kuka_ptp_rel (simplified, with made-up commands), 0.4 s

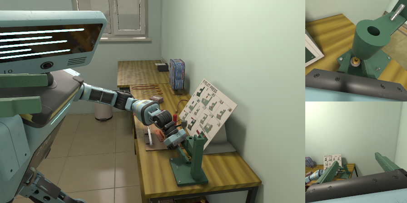R joints 29 78 78 129 -77 74 21, 333 -392 1317, 93 37 -7, 37 -93 2, 110. L joints 91 33 -69 88 -123 43 11, 670 88 822, 56 -51 -65, -67 -74 0, 33. Torso joints 363. Base. Camera 512 -693 1431, -1 92 -40, 100 1 1

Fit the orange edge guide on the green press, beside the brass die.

L: PTP_REL {A1 0.19, A2 4.20, A3 0.99, A4 6.14, A5 0.47, A6 2.41, A7 1.48}
